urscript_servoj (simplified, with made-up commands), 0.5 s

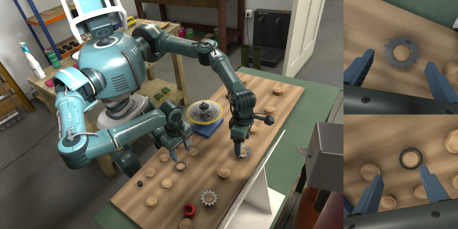R joints 89 33 -94 104 -92 85 -101, 438 -105 81, 1 1 -100, -14 -99 -1, 56. L joints 90 4 -100 44 -83 83 -133, 605 56 73, 1 0 -100, 13 -99 0, 80. Torso joints 442. Base. Camera 868 -501 774, -56 51 -65, 76 62 -17
right: servoj([1.5567, 0.5807, -1.6418, 1.8170, -1.6038, 1.4852, -1.7624])
right: rq_move(125)
left: servoj([1.5742, 0.0694, -1.7476, 0.7669, -1.4450, 1.4457, -2.3238])
left: rq_move(70)
set_torso([0.442])
set_base([0.000, 0.000, 0.0000])

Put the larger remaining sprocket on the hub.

right: servoj([1.5217, 0.6342, -1.6652, 1.8185, -1.6425, 1.4509, -1.8100])
left: servoj([1.5637, 0.0528, -1.7494, 0.7385, -1.4474, 1.4405, -2.3348])
set_base([0.000, 0.000, 0.0001])
